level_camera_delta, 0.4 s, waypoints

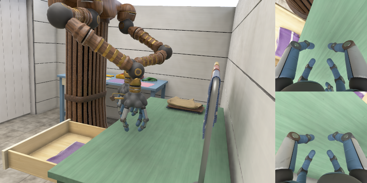R 3 415 1043, 0 100 0, 58 -1 81, 70, tips 0 -45 179, 45 0 179, 0 45 179, -45 0 179. L -34 415 1271, 0 100 0, 58 0 81, 70, tips 0 45 179, 44 0 179, 0 -45 179, -45 0 179. Base. Camera 1343, 2 22 98, 100 -7 0

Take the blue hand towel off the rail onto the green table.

R508496494503500496514t500493500i507500500m500507500r493500500 L513496496494497499515t500508500i508500500m500493500r492500500 B500500500
